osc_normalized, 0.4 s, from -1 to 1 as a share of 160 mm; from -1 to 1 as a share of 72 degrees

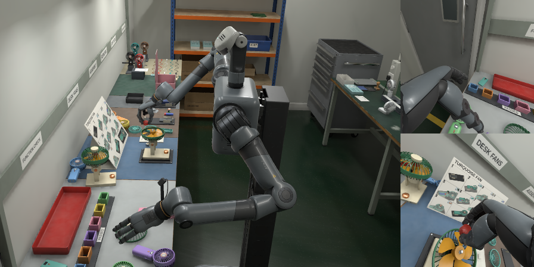R 497 -457 234, 1 0 -100, 98 -18 1, 20, tips 17 27 124, 25 64 125, 6 64 124, -14 42 56. L 395 404 233, 45 -46 -76, -71 -70 1, 96, tips 17 13 122, 29 -106 123, 6 -107 125, -18 -107 121. Base. Camera 142 1462 1128, 2 -90 -44, -100 -5 4

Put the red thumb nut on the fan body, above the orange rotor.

[-0.180, -0.137, 0.081, 0.002, -0.004, 0.083, 0.89, 0.000, 0.000, 0.000, 0.000, 0.000, 0.000, 0.000, 0.000, 0.000, 0.000, 0.000, 0.000, 0.000, 0.000, 0.000, 0.000, 0.000, 0.000, -1.00, 0.000, 0.000, 0.000, 0.000, 0.000, 0.000, 0.000, 0.000, 0.000, 0.000, 0.000, 0.000, 0.000, 0.000, 0.000]
